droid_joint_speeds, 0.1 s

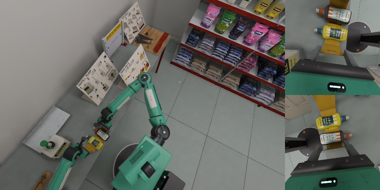R joints 103 40 -109 123 -83 51 -11, 456 -52 954, -1 42 -91, 100 2 0, 80. L joints 67 47 -65 127 -94 90 -13, 449 136 964, 1 -27 -96, -100 -2 0, 80. Torso joints 612. Base. Camera 145 34 2143, 18 -41 -90, -80 -59 10

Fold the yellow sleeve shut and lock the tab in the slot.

[-0.25, 0.00, 0.10, -0.04, -0.07, -0.40, -0.01, 0.31, -0.12, -0.29, 0.06, -0.07, -0.08, -0.30, 0.11, 0.31, 0.003, 0.000, 0.000, 0.00]
